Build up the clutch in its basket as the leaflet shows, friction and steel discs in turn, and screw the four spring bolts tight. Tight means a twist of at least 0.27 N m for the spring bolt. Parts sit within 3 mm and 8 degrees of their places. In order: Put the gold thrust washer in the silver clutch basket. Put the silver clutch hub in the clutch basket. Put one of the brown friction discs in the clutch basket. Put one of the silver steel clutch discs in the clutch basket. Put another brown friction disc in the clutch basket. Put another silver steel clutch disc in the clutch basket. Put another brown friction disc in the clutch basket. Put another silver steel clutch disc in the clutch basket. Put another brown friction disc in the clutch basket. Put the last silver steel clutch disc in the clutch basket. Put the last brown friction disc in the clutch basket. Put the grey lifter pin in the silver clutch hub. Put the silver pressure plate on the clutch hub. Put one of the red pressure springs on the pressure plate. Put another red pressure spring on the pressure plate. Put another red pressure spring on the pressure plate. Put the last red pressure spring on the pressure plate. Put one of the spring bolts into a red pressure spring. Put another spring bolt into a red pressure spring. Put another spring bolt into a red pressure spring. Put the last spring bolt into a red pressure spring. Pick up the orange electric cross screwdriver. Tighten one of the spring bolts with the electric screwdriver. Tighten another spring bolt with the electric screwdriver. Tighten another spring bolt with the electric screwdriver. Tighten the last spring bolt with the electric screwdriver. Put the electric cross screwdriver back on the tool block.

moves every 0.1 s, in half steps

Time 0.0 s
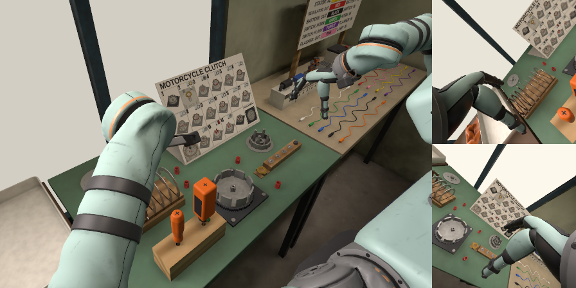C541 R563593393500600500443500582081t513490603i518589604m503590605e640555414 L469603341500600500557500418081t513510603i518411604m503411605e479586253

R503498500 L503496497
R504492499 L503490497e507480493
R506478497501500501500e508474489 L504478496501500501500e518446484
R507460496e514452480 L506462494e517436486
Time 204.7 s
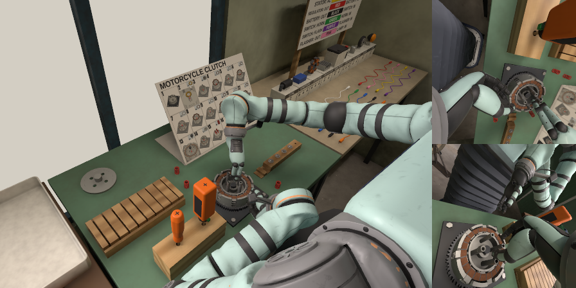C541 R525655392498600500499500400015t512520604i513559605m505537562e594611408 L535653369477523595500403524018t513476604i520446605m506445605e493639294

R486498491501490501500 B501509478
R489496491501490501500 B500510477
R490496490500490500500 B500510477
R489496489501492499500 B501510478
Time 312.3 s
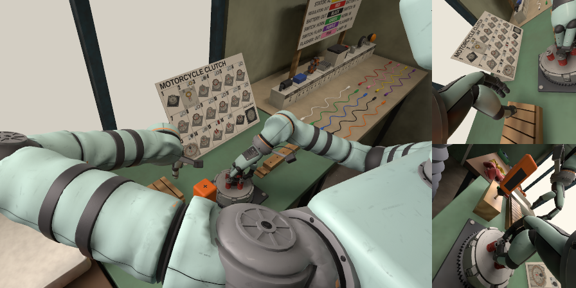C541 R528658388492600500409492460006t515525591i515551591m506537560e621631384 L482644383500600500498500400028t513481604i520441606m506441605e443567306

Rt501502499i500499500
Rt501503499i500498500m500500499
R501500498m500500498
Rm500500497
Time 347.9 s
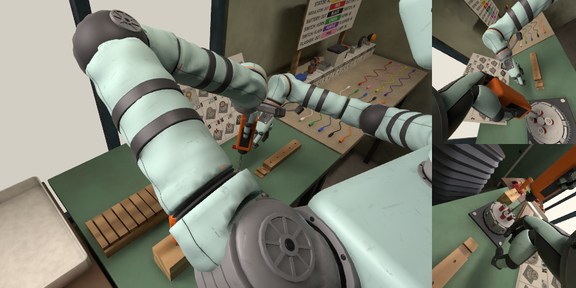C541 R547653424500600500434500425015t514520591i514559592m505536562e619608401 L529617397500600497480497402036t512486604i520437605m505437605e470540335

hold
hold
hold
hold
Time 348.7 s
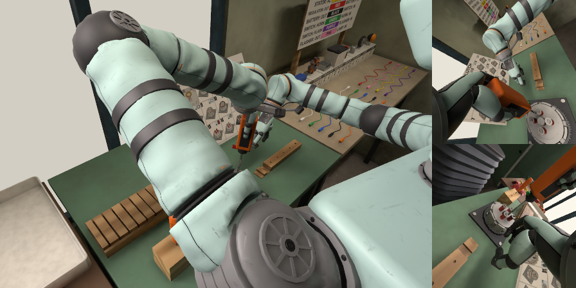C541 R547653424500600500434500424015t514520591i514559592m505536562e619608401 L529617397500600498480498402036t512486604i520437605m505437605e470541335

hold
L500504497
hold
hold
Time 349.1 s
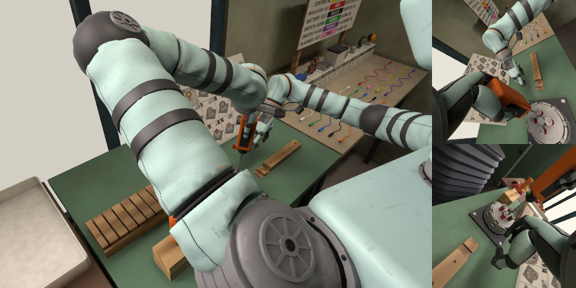C541 R547653424500600500434500425015t514520591i514559592m505536562e619608401 L529617397500600498480498402036t512486604i520437605m505437605e470541335

hold
L498504496
hold
hold
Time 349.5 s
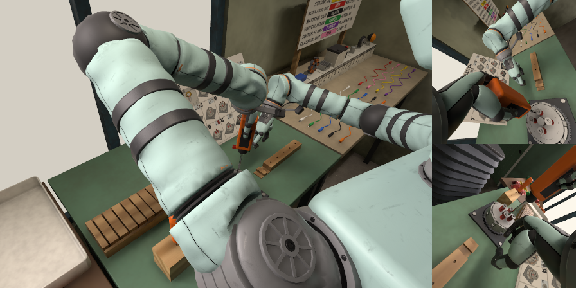C541 R547653424500600500434500425015t514520591i514559592m505536562e619608401 L529617397500600498480498402036t512486604i520437605m505437605e470541335

hold
hold
hold
hold
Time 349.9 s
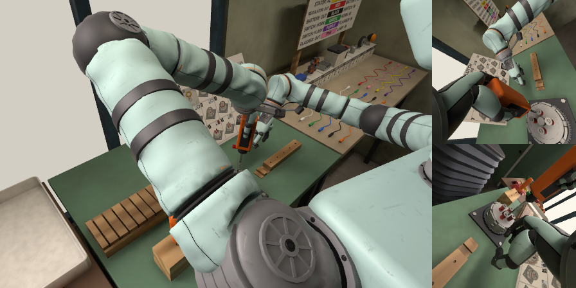C541 R547653424500600500434500425015t514520591i514559592m505536562e619608401 L529617397500600498480498402036t512486604i520437605m505437605e470541335

Lt504475494
hold
hold
hold
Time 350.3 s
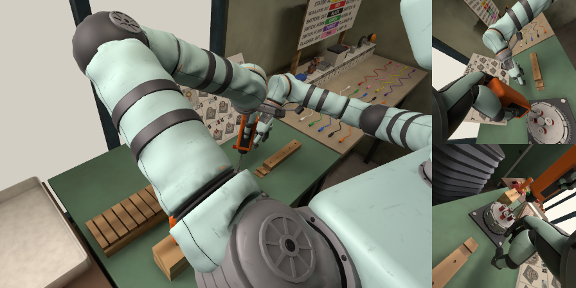C541 R547653424500600500434500425015t514520591i514559592m505536562e619608401 L529617397500600498480498402036t513486604i520437605m505437605e470541335

hold
hold
Lt501475494
hold
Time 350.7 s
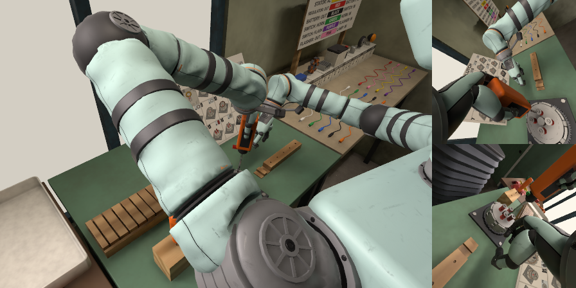C541 R547653424500600500434500425015t514520591i514559592m505536562e619608401 L529617397500600498480498402036t514486604i520437605m505438605e470541335

hold
hold
hold
hold
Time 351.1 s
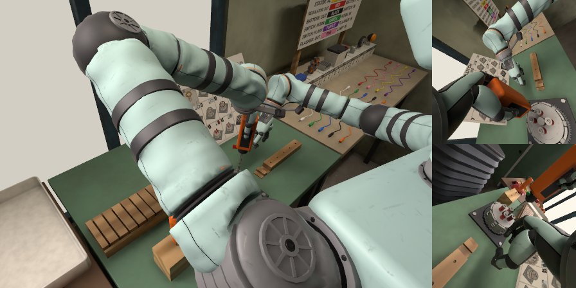C541 R547653424500600500434500425015t514520591i514559592m505536562e619608401 L529617397500600498480498402036t513486604i520437605m505438605e470541335

hold
hold
hold
Lt500475494
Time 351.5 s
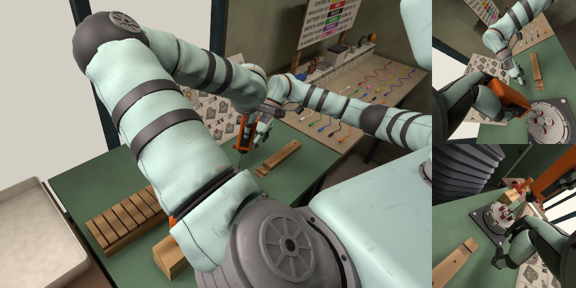C541 R547653424500600500434500425015t514520591i514559592m505536562e619608401 L529617397500600498480498402036t513486604i520437605m505438605e470541335

hold
hold
hold
hold
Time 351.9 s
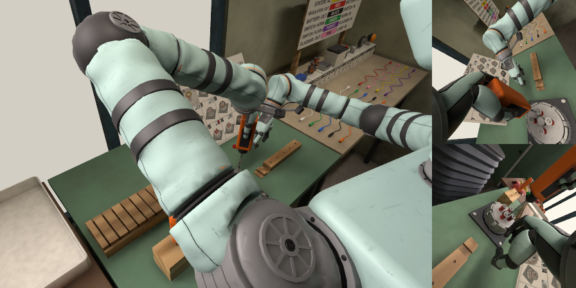C541 R547653424500600500434500425015t514520591i514559592m505536562e619608401 L529617397500600498480498402036t512486604i519437605m505437605e470541335

hold
hold
hold
hold
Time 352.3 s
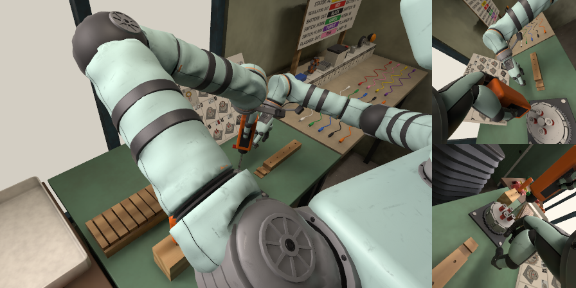C541 R547653424500600500434500425015t514520591i514559592m505536562e619608401 L529617397500600498480498402036t512486604i519437605m505437605e470541335

hold
hold
hold
hold
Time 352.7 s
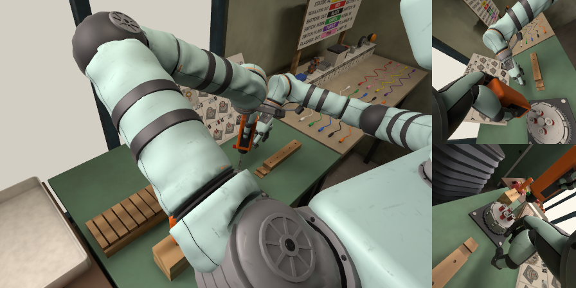C541 R547653424500600500434500425015t514520591i514559592m505536562e619608401 L529617397500600498480498402036t512486604i519437605m505437605e470541335

hold
hold
hold
hold
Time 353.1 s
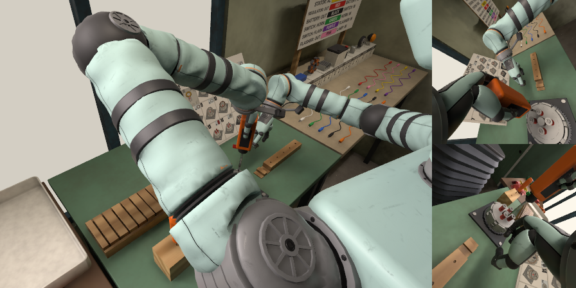C541 R547653424500600500434500425015t514520591i514559592m505536562e619608401 L529617397500600498480498402036t512486604i519437605m505437605e470541335

hold
hold
hold
hold
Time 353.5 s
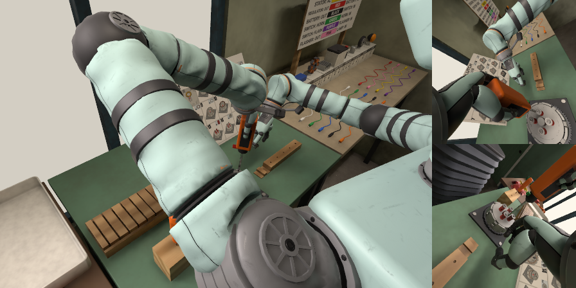C541 R547653424500600500434500425015t514520591i514559592m505536562e619608401 L529617397500600498480498402036t512486604i519437605m505437605e470541335

hold
hold
Lt502474493i500512498
hold
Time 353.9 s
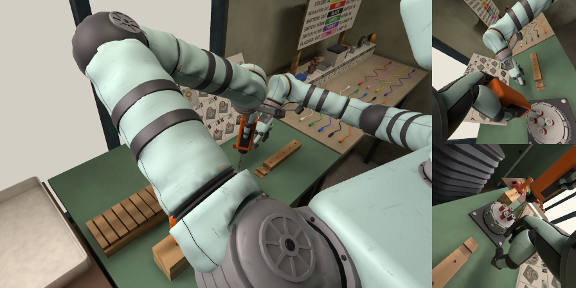C541 R547653424500600500434500425015t514520591i514559592m505536562e619608401 L529617397500600498480498402036t512486604i520437605m505437605e470541335

hold
L500498497497512500500e500500500
L500494497497520500500
L498494496498506499500
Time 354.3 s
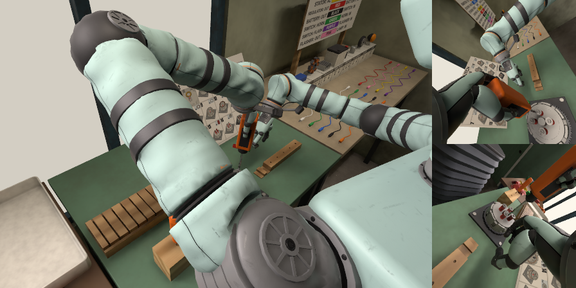C541 R547653424500600500434500424015t514520591i514559592m505536562e619608401 L529617397500600498473498404036t512486604i521437605m505437605e469541335

L498494496500488500500
L501492496500480500500
L502490497500480500500
L502490497499484502500t504475493
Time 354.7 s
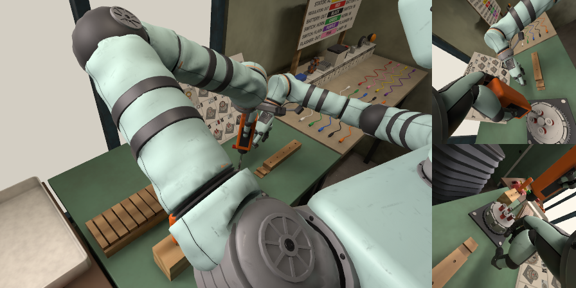C541 R547653424500600500434500425015t514520591i514559592m505536562e619608401 L529616397500600497485498401036t511486604i521437606m506437605e471539335

L501492496499486502500
L500492497500490500500
L500492497
L500490497500502500500
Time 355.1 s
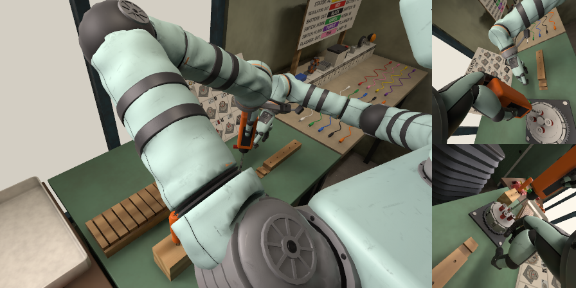C541 R547653424500600500434500425015t514520591i514559592m505536562e619608401 L529616397500600497492497400036t513486604i521437606m506437605e473537335

L500490497500506500500
hold
hold
L501492496504510498500
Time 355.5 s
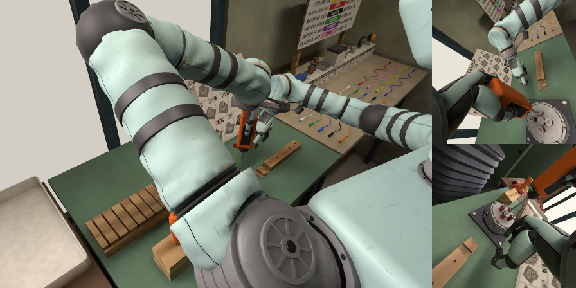C541 R547653424500600500434500424015t514520591i514559592m505536562e619608401 L529615397500600497489497401036t513486604i521437606m506437605e472537335

L501490496505518496500
L501492496504514498500
hold
L500496497
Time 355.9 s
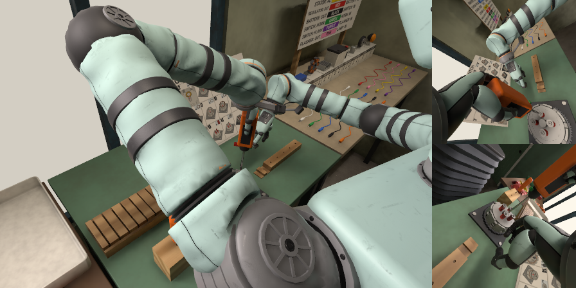C541 R547653424500600500434500425015t514520591i514559592m505536562e619608401 L529614397501600500480500402036t513486604i521437606m506437605e469539334

hold
hold
L500498497498500499500
L498502499
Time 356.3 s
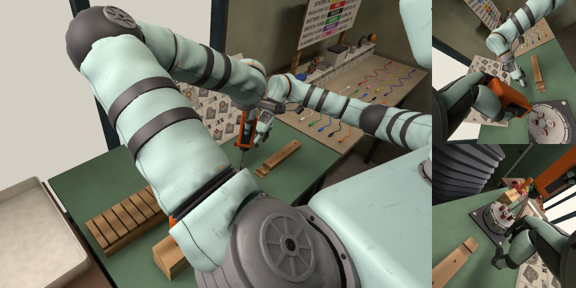C541 R547653424500600500434500425015t514520591i514559592m505536562e619608401 L529614397502600499480499402036t513486604i521437606m506437605e469539334

L500502497
L500500497
L501500496
L501500496
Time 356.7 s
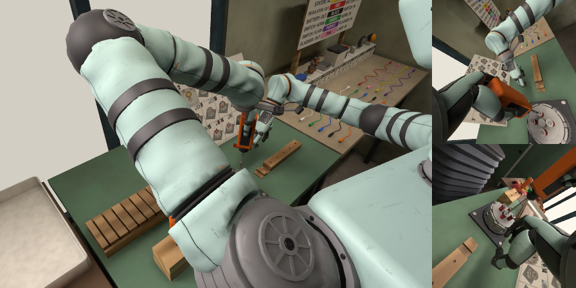C541 R547653424500600500434500425015t514520591i514559592m505536562e619608401 L529616397502600499480499402036t513486604i521437606m506437605e469540334

hold
hold
hold
L501498498
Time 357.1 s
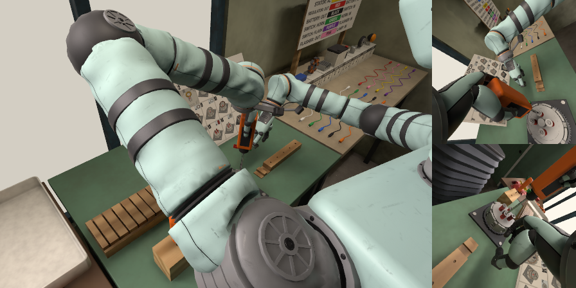C541 R547653424500600500434500425015t514520591i514559592m505536562e619608401 L529616397502600499480499402036t513486604i521437606m506437605e469540334

L501502498
L500502497
L501502496
L501502496
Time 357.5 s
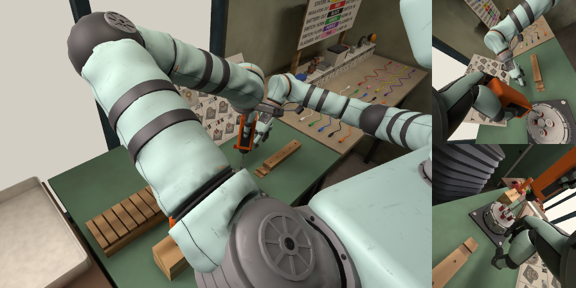C541 R547653424500600500434500425015t514520591i514559592m505536562e619608401 L529617397502600499480499402036t513486604i521437606m506437605e469541334

L500502497
L500504497t502475494i498513497
hold
hold
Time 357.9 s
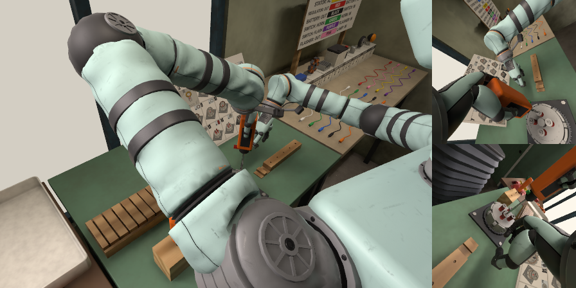C541 R547653424500600500434500424015t514520591i514559592m505536562e619608401 L529617397502600499480500402036t513486604i520437606m505437605e469541335

hold
L500504497
hold
hold
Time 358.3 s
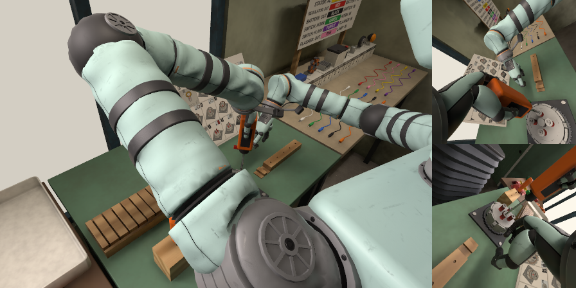C541 R547653424500600500434500424015t514520591i514559592m505536562e619608401 L529617397502600499480499402036t514486604i520437605m505438605e469541335

hold
Lt498474493m500510497
hold
Lt491475493i500514497
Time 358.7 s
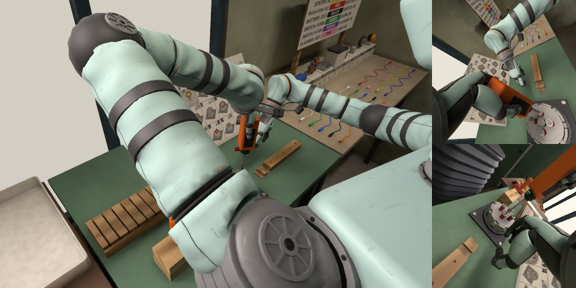C541 R547653424500600500434500424015t514520591i514559592m505536562e619608401 L529617397502600499481499402035t523486604i518436605m505440605e469541335

L501504496t487475493i500515497
hold
Lt482475493i502515497m501506498
hold
hold
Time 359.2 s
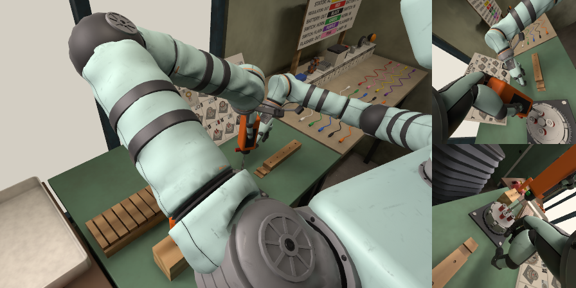C541 R547653424500600500434500425015t514520591i514559592m505536562e619608401 L529617397502600499482499402034t525485604i518435605m505441605e469541335

L502500497500488500500
L501496496500472500500t481475493i502514498
L502496497500468500500i501516497m501507498
L502496497500466500500e528486513
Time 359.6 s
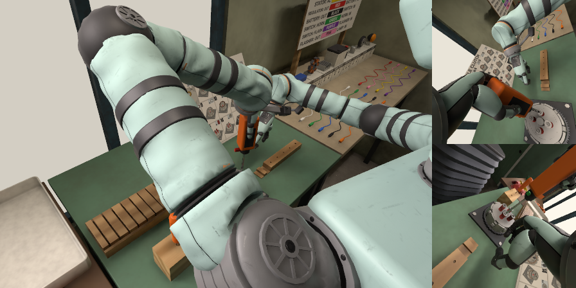C541 R547653424500600500434500425015t514520591i514559592m505536562e619608401 L529617397502600499502499400036t519485604i520435606m505439605e473539336

L502496497501466498500t486476493i500515497m501510497
L501496496500468500500
L500496497500472500500
L500494497502478501500t493476493i500513497
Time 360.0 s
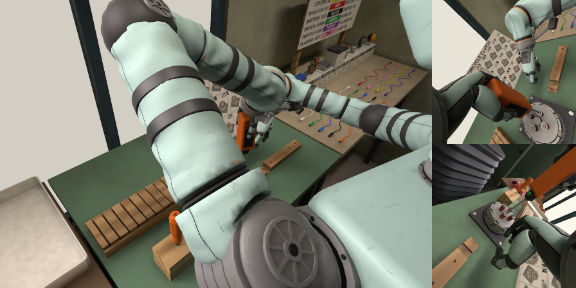C541 R547653424500600500434500425015t514520591i514559592m505536562e619608401 L529617397503600500528499404036t509486604i521437605m506437606e479535339

L501492496502482501500
L501492496500484500500t498476494i499511498m499513496
L501490496500486500500
L502488497500488500500t501477494
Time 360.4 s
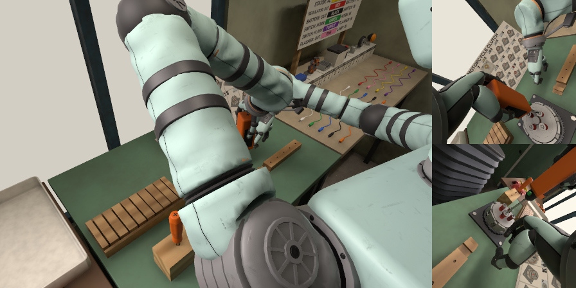C541 R547653424500600500434500424015t514520591i514559592m505536562e619608401 L529617397503600500540499408036t505485604i522438605m507436606e484533340

L501486498500492500500t503476494
L500486497
L499490494500502500500t507476494
L500492497500506500500
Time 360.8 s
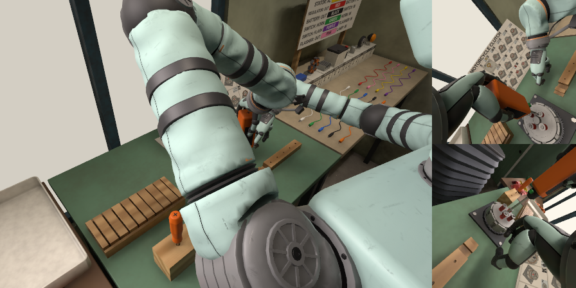C541 R547653424500600500434500425015t514520591i514559592m505536562e619608401 L529615397503600500544499410035t504485603i521439605m507436606e485532340

L500494497t509476494m498514495
L500496497500502500500
Lt508476494
L500494497
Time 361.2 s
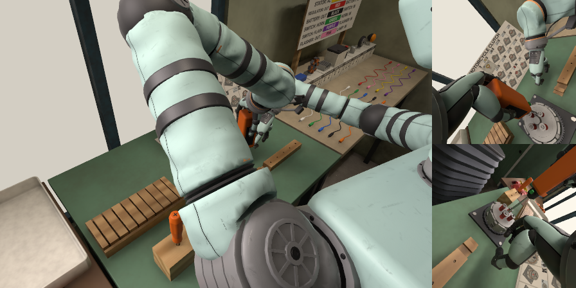C541 R547653424500600500434500424015t514520591i514559592m505536562e619608401 L529615397503600500542499409036t509486604i521438606m506437605e484532340

Lt506475494i498511498m499513496
L498486496500502500500
L496480492502506501500
L492484487502518501500
